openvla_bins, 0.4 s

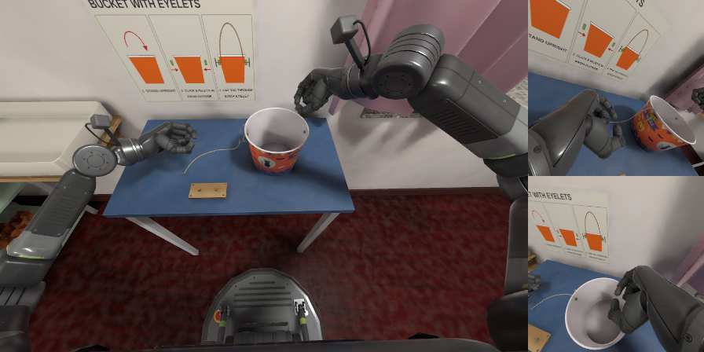R 77 -165 443, -57 45 69, -2 -84 54, 0, tips 18 36 107, 19 58 107, 6 43 74, -10 40 65, -21 39 59. L -186 -96 508, 93 17 34, 5 82 -57, 4, tips 17 -32 106, 18 -60 108, 6 -43 74, -10 -40 66, -21 -39 60. Base. Head -2 47. Camera 491, 1 -54 -84

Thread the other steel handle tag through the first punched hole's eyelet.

165 129 137 126 78 160 1 128 128 128 128 128 128 128 128 128 128 128 128 128 128 128 93 141 133 130 85 161 7 128 126 129 128 126 129 128 127 129 128 128 128 128 128 128 128 128 128 128 128
